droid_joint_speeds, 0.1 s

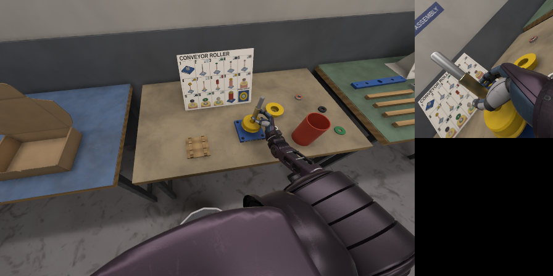R joints -10 46 -12 73 54 30 86, 473 -418 139, 87 50 -1, 50 -87 0, 37, tips 13 14 104, 20 64 106, 5 64 105, -8 35 52, -18 33 47. Torso joints 767. Base. Camera 114 -28 693, 49 -19 -85, -36 -93 0

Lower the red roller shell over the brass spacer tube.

[-0.10, 0.06, 0.01, 0.01, 0.00, 0.08, 0.07, 0.55, 0.000, 0.000, 0.000, 0.000, 0.000, 0.000, 0.000, 0.000, 0.000, 0.000, -0.012, 0.012, 0.000, 0.000, 0.000, 0.000, 0.000, 0.000, 0.00]
